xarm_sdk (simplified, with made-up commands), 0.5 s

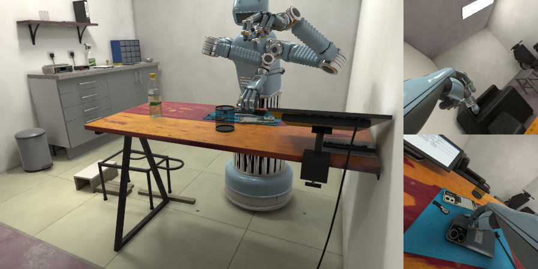R 361 241 758, -12 4 -99, 98 16 -11, 16, tips 21 104 115, 25 136 127, 6 137 127, -17 183 112, -35 168 90. L 599 400 1063, 50 4 -87, -86 -7 -50, 40, tips 16 -61 127, 26 -117 127, 7 -118 127, -9 -63 72, -20 -61 62. Camera 1383 1036 1067, -61 -72 -33, -76 65 -3
right.set_servo_cartesian([360.8, 241.1, 757.9, -173.5, -3.2, 99.2])
right.set_gripper_position(127)
right.move_thumb(20.8, 103.9, 115.4)
right.move_index(24.7, 136.4, 127.2)
right.move_middle(6.4, 136.7, 127.5)
right.move_ring(-16.8, 182.7, 112.0)
right.move_little(-35.3, 167.5, 90.4)
left.set_servo_cartesian([598.7, 399.9, 1062.6, -150.0, 0.1, -85.1])
left.set_gripper_position(314)
left.move_thumb(16.4, -60.9, 127.5)
left.move_index(26.0, -116.9, 127.2)
left.move_middle(6.7, -117.7, 127.4)
left.move_ring(-9.1, -62.6, 71.5)
left.move_little(-20.3, -60.6, 62.4)

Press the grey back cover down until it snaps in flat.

right.set_servo_cartesian([366.8, 243.9, 751.7, -178.0, -4.1, 99.5])
right.set_gripper_position(124)
right.move_thumb(20.7, 104.2, 115.3)
right.move_index(24.6, 136.5, 127.2)
right.move_middle(6.3, 136.8, 127.5)
right.move_ring(-17.3, 182.6, 112.8)
left.set_servo_cartesian([598.7, 400.0, 1062.6, -150.0, 0.1, -85.0])
left.set_gripper_position(313)
left.move_thumb(16.5, -60.9, 127.5)
left.move_index(26.3, -116.8, 127.4)
left.move_middle(6.7, -117.7, 127.3)
left.move_ring(-9.3, -62.6, 70.9)
left.move_little(-20.1, -61.0, 61.8)
